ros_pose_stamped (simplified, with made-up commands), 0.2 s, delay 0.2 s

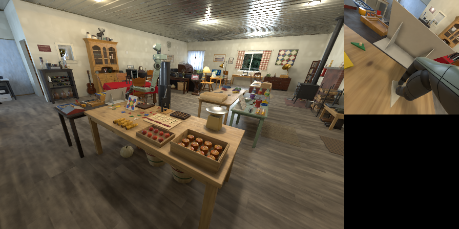R 443 -404 84, 1 -1 -100, -1 -100 1, 0, tips 20 44 149, 22 71 150, 8 52 82, -13 48 73. Base. Camera 1854 1596 756, -76 -53 -38, -59 81 3
pose: {position: {x: 0.4426, y: -0.4042, z: 0.0835}, orientation: {x: 1.000, y: -0.007, z: 0.004, w: 0.007}}
gripper: {position: 0.0000}
thumb: {thumb_x: 0.0196, thumb_y: 0.0443, thumb_z: 0.1489}
index: {index_x: 0.0216, index_y: 0.0707, index_z: 0.1504}
middle: {middle_x: 0.0083, middle_y: 0.0519, middle_z: 0.0819}
ring: {ring_x: -0.0131, ring_y: 0.0484, ring_z: 0.0729}
base: {forward: 0.0000, left: 0.0000, turn_left: 0.000}

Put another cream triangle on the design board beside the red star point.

pose: {position: {x: 0.4316, y: -0.3651, z: 0.0860}, orientation: {x: 0.990, y: 0.141, z: 0.004, w: 0.007}}
thumb: {thumb_x: 0.0204, thumb_y: 0.0505, thumb_z: 0.1473}
index: {index_x: 0.0222, index_y: 0.0653, index_z: 0.1493}
middle: {middle_x: 0.0083, middle_y: 0.0530, middle_z: 0.0807}
ring: {ring_x: -0.0132, ring_y: 0.0494, ring_z: 0.0715}
